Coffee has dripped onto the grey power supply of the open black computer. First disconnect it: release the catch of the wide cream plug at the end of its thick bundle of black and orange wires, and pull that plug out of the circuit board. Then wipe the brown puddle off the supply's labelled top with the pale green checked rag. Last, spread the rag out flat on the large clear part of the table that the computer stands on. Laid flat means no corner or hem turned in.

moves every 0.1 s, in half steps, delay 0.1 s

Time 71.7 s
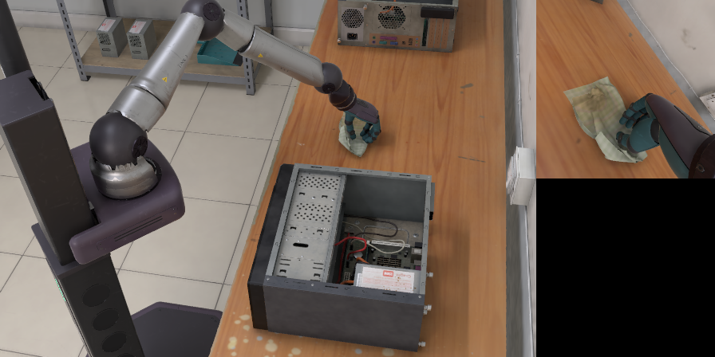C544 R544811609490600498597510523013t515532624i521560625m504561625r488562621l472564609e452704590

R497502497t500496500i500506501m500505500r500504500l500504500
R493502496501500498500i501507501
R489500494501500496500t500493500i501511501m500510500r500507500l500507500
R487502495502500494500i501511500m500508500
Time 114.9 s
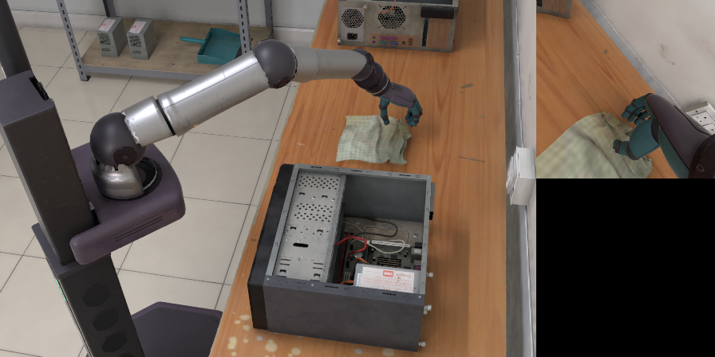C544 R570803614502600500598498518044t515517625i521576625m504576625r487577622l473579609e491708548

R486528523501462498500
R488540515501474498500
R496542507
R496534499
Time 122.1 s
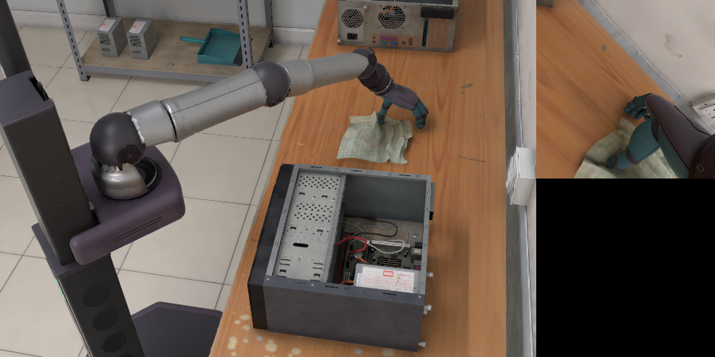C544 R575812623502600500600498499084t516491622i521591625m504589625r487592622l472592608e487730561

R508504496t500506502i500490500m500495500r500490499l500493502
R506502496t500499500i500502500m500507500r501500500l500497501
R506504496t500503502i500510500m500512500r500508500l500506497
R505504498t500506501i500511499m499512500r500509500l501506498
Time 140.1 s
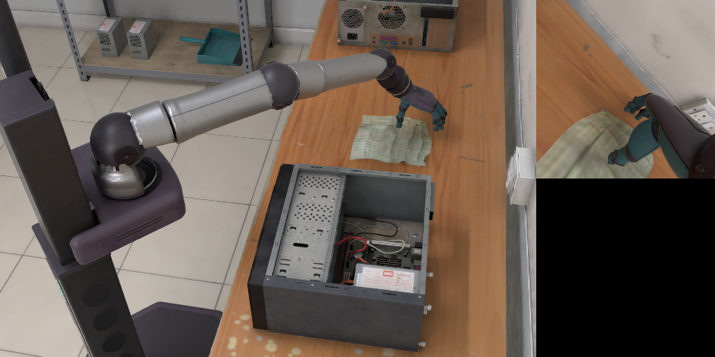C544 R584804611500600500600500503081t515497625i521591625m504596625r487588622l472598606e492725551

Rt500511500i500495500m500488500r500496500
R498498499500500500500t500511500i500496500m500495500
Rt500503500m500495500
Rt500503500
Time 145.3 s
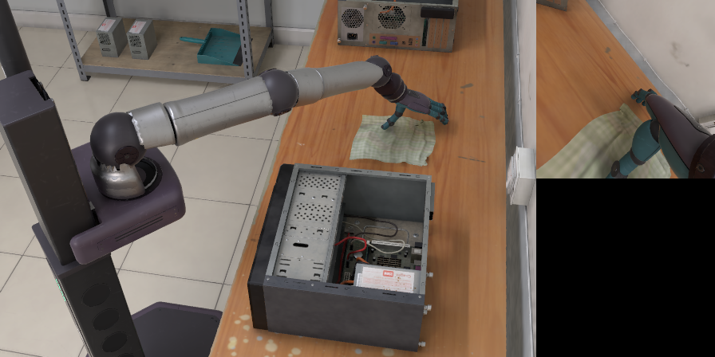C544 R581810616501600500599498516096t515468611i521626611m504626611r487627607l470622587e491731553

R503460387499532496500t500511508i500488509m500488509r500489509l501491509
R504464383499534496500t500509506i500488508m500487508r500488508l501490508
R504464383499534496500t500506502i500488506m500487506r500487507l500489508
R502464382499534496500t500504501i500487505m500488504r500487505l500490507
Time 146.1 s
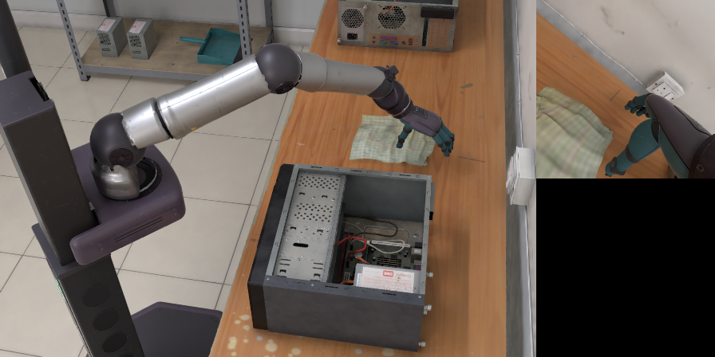C544 R583799580507600499598493481096t515484622i521597625m504597625r487598622l472598605e493703536

R499498497t500513502i500489500m500488500r500489500
Rt500513501i500490499m500488499r500488500l500493503
Rt500510500i500489500m500488500r500488500l500492503
Rt500509499i500488500m500488500r500488500l500481503
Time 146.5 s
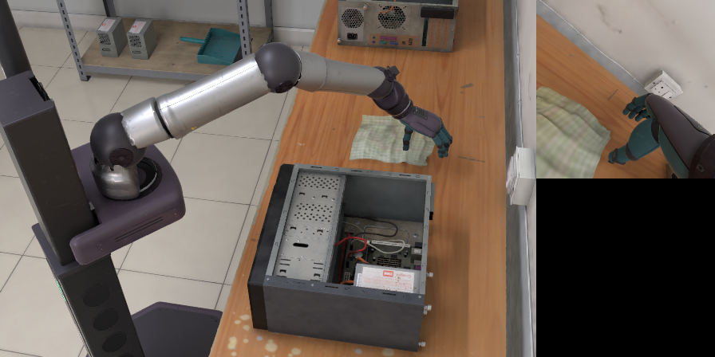C544 R583799580507600498598492480067t515500625i521582625m504582625r487583622l472594607e493702535

Rt500511500i500488500m500488500r500488500l500487501
Rt500511500i500488500m500488500r500488500l500489500
Rt500512500i500495500m500495500r500494500l500490500
Rt500511500i500495500m500495500r500494500l500489500
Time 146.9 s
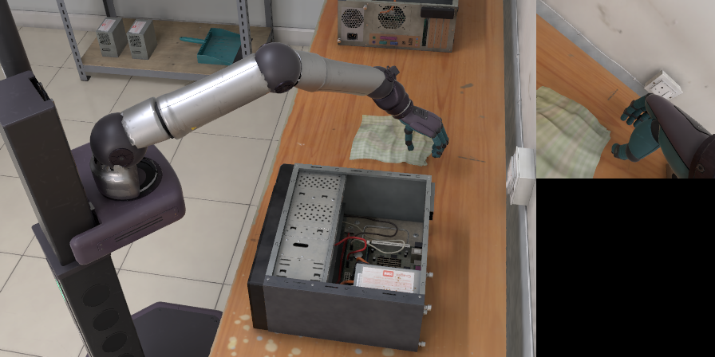C544 R583799580507600498598492480040t515512625i521567626m504567625r487568622l472577609e493702535

Rt500511500i500497500l500491500
Rt500512500
Rt500504499i500497499m500498499
Rt501515496i500491498m500495499
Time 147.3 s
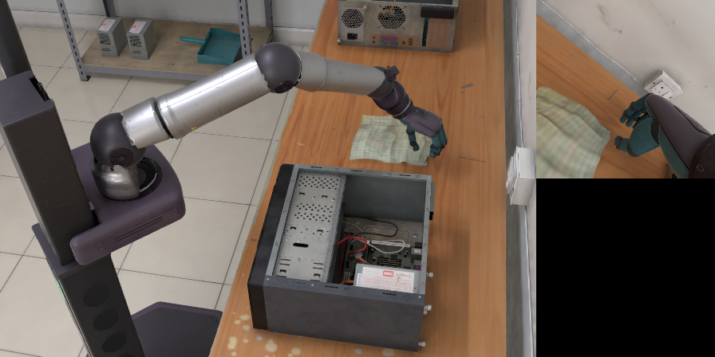C544 R583799580507600498598492480023t515526625i521564625m504564625r487564622l472567610e493702535

R496502501501508503500t501511497i500494498m500497499r500501500l500501500
R492508504501522503500t500501499i500504500m500506500r500507500l500506500
R490516509501534504500t499484502i500517501m500515501r500511500l500512500
R488520511499540504500t499480503i500520502m500517501r500511500l500513500
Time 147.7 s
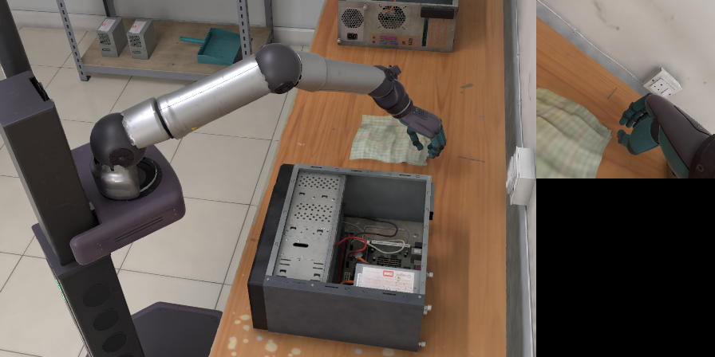C544 R582799580506600499596494473014t516533622i521561624m504564624r487568622l472570610e493703536

R488520511499544504500r500509500
R486520510499544504500m500505500
R488518511499544504500
R488518511499544504500
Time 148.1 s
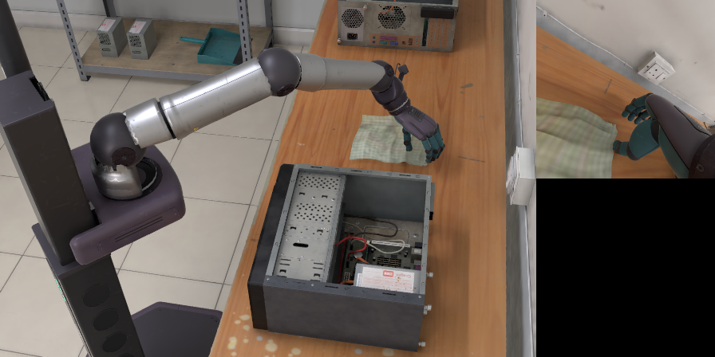C544 R581803582503600497586496450047t515516625i521578626m504578625r487579622l472581610e493711543

R488520511499544504500
R488520511499544504500
R489516507499534502500
R490510503499522502500
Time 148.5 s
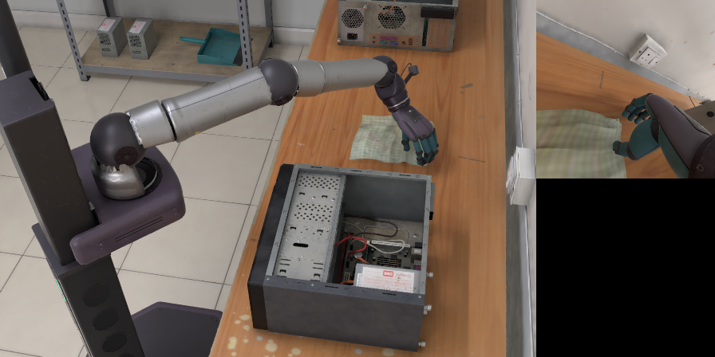C544 R579807584500600496570497429048t515515625i521578626m504578625r487579622l472581610e491723552

hold
R497500497500502500500
hold
hold
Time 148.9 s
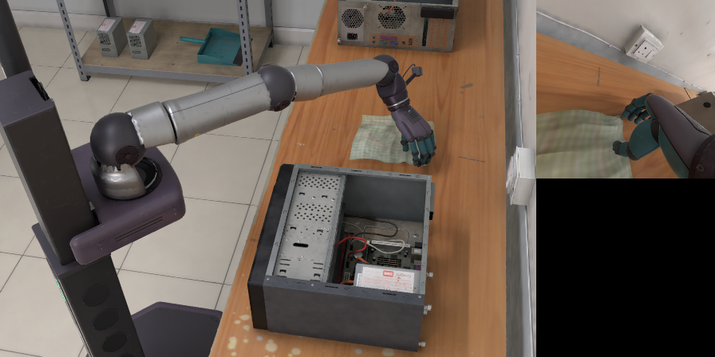C544 R578808584499600496566498425048t515515625i521578626m504578625r487579622l472581610e490729555

hold
R498506499
R498512499
R496520499
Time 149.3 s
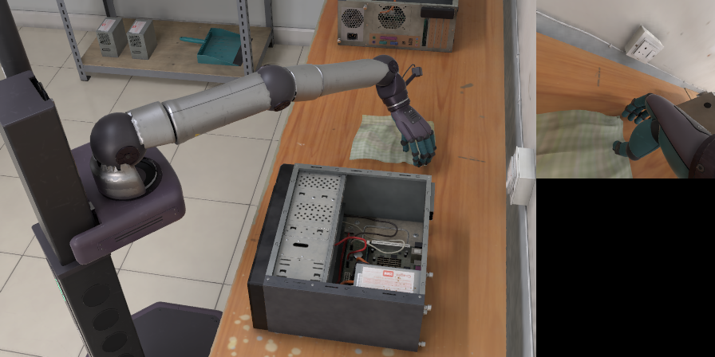C544 R578808584499600496566497425048t515515625i521578626m504578625r487579622l472581610e490729555

R497518497
R499514497
Rt500498500i500502500m500502500r500502500l500502500
R499504497
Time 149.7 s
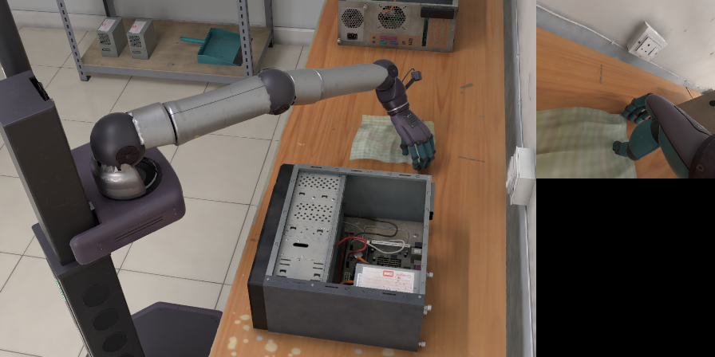C544 R578811584499600496566497425048t514515625i521578626m504578625r487579622l472581610e489732556

R499502496t501496500i500504500m500504500r500504500l500503500
R500502494t501495500
R501502492t502493500i500504500m500504500r500504500l501504500
R501502492t502493499
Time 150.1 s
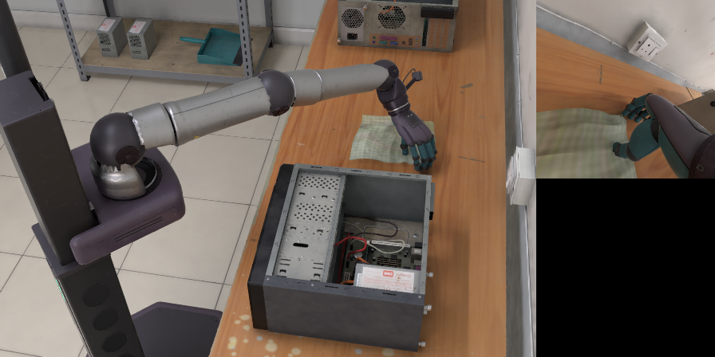C544 R579811584499600496566498425055t514513625i521582626m504582625r487583622l472584610e489733556

R500502494t502492499i500504500m500504500r500504500
R500502494502500501500t501494499l500502500
R500502494t501493500i500504500m500504500r500504500l500502499
R502500494l500503499
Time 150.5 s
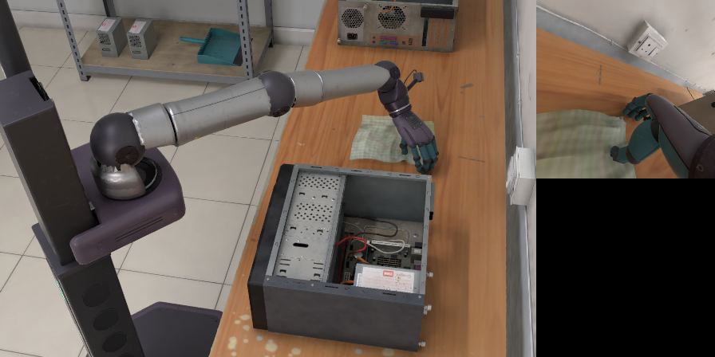C544 R579811583499600497566498425066t515505624i521586626m504586625r487587622l473588609e490733555

R502500494t500494500i500504500m500504500r500504500l500504499
R502500494t500496500l500502500
R500500494i500503499l500502500
R500500494t500500501i500503499
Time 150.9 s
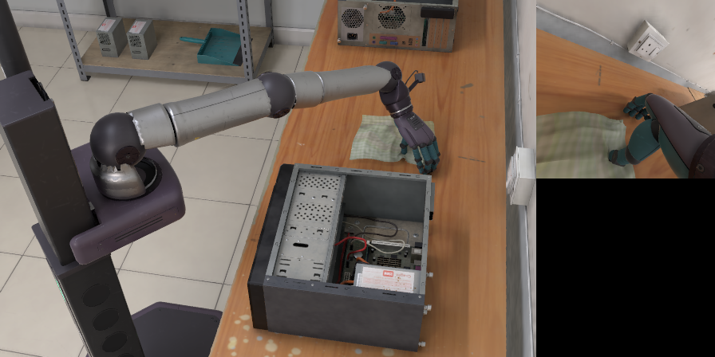C544 R580811583499600497566499425076t516499624i521590626m504590625r487591622l472592608e490734555

hold
Rt500503500i499500500
Ri500499500
Rt499504500
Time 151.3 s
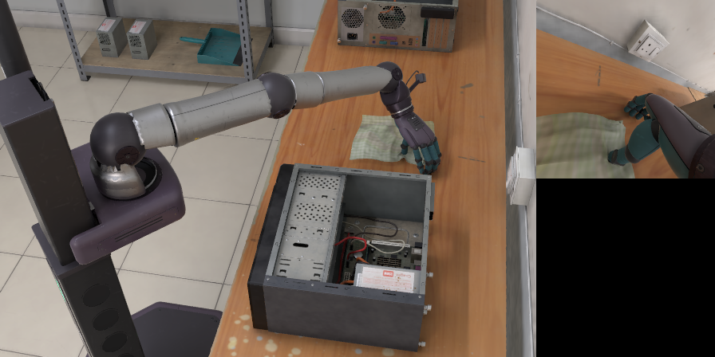C544 R580811582499600497566499425078t516499624i521592625m504591625r487591622l473591609e490734555

Rt500510501i500493501m500496500r500492500l500495501
R497498497t499504500i500499500m500499500r500500499l500501499
R496486499500496500500t499504500r500501500
R493472502500492500500i500503500m500502500
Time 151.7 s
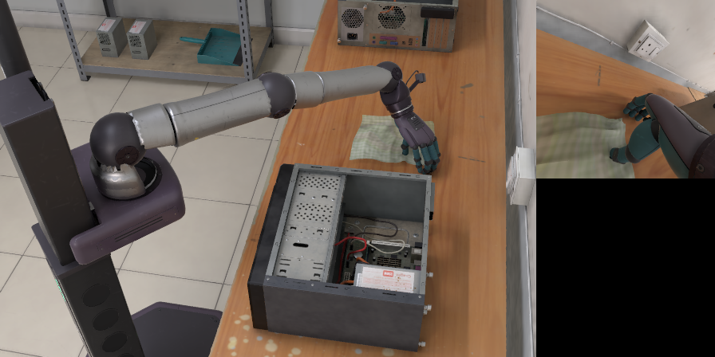C544 R580811582498600497566499425070t515503624i521588625m504589625r487588622l473587610e490734555

R487468508501482498500
R476478515503470497500t500496500i500504500m500504500r500503500l499507498e507404473
R468490521506460496500t501484499i500511500m500515500r500514500l499512495
R464496519508458496500t501483499i500513500m500516500l498516493
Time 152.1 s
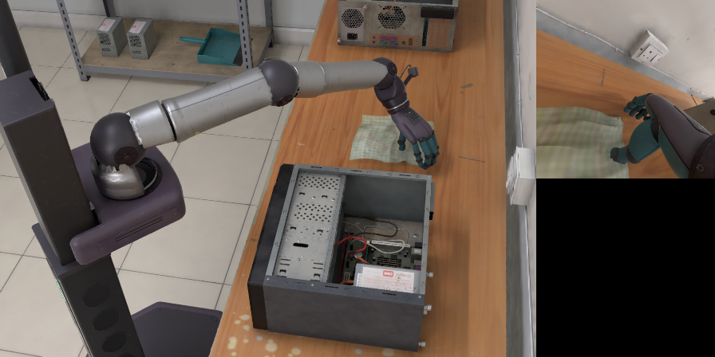C544 R578808584500600498575499433074t514503624i521592625m504592625r487592622l473591609e492723551

R463498521508458496500l499512494
R465500522508458496500t500496499i500505498r500505499l499507497
R466500524508456496500l500503498
R467500522508458496500
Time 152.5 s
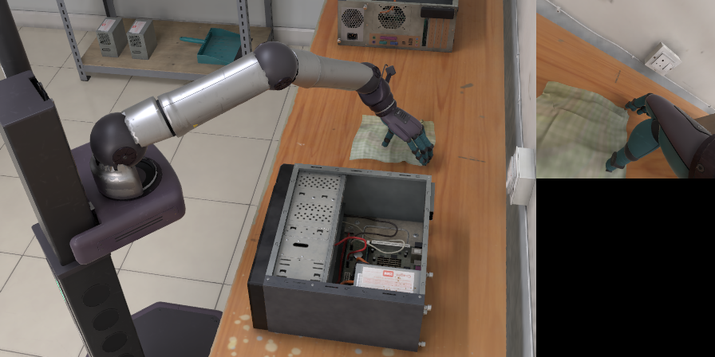C544 R572808588502600502589499454096t515488623i521602625m504607625r487606622l472604603e491709546

R476500515505470498500
hold
R495498502502494501500
hold
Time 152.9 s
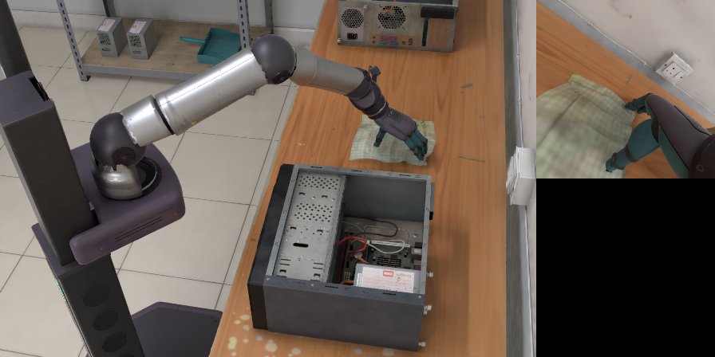C544 R569808591503600505595499469096t515488623i521602625m504607625r487607621l472605602e491703544

hold
hold
R499508497
R499518497
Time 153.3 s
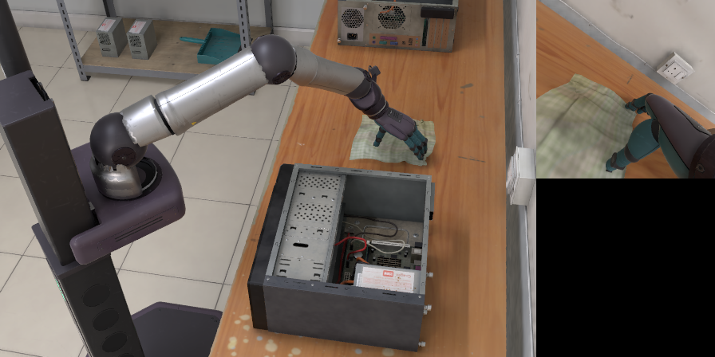C544 R568808591503600506595499470096t515488623i521602625m504607625r487607621l472605602e491703543

R499524497
R498522499
R498514499
R498508499t500499500i500506498m500502499r500502499l500502499
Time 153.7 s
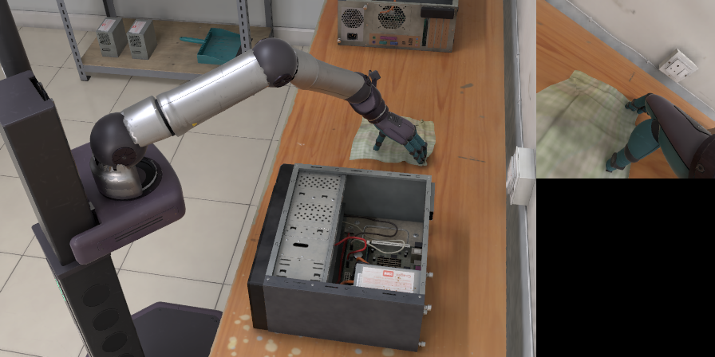C544 R569811591503600506595499470096t515488623i521602625m504607625r487607621l472605602e491705544

R501506498t500498499m500503499
R501506496500502500500m500503499r500502499
R504506495t500497498i500505497m500505498r501503498l500502498
R504506495500504500500i500504497m500505497r501504498l500503498
